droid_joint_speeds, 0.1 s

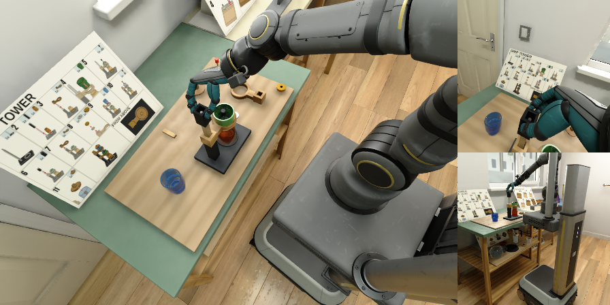R joints 6 -11 8 131 58 35 -37, 421 129 1026, -7 51 -86, 99 13 0, 21, tips 12 22 104, 19 55 105, 3 56 105. Torso joints 523. Base. Camera 137 320 1486, 33 -29 -90, -77 -64 -8

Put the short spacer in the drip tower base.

[-0.11, 0.31, -0.08, 0.21, 0.70, -0.26, -0.85, 0.93, 0.000, 0.000, 0.000, 0.000, 0.000, 0.000, 0.000, 0.000, 0.000, 0.000, 0.000, 0.000, 0.00]
